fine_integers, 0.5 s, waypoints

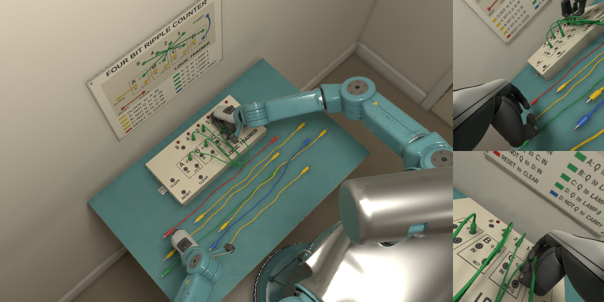R 607 -60 71, -2 17 -99, 100 1 -2, 0, tips 18 37 104, 19 59 106, 6 43 71. L 393 275 90, 0 0 -100, -100 -1 0, 4, tips 18 -33 107, 18 -61 108, 6 -43 74. Base. Camera 151 345 1387, 27 -26 -93, -69 -73 0
60650,-6042,7094,-21116,-21311,-1555,0,1808,3702,10432,1862,5950,10612,639,4298,7084,39263,27549,8969,22332,-22049,29,413,1757,-3298,10653,1822,-6116,10784,650,-4306,7388,0,0,0

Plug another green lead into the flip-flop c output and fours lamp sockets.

60941,-6309,7360,-21255,-21287,-1703,150,1706,3423,10617,1802,5893,10816,658,4357,7439,39261,27546,8966,22337,-22029,54,428,1758,-3324,10629,1817,-6069,10761,649,-4306,7353,-12,3,0
